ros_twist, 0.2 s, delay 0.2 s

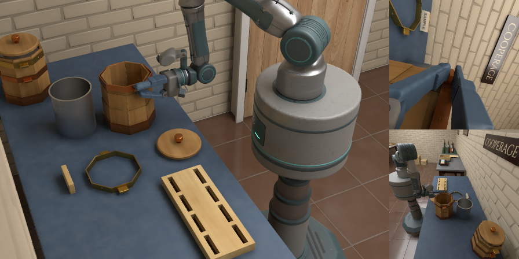R 545 -140 201, 94 34 4, -2 -5 100, 10. Base. Camera 594 1375 1247, -12 -77 -63, -99 16 -1

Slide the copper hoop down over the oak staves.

twist: {linear: {x: 0.001, y: 0.007, z: -0.009}, angular: {x: 0.00, y: 0.00, z: 0.00}}
gripper: {position: 0.000}
cmd_vel: {linear: {x: 0.000, y: 0.000}, angular: {z: 0.00}}
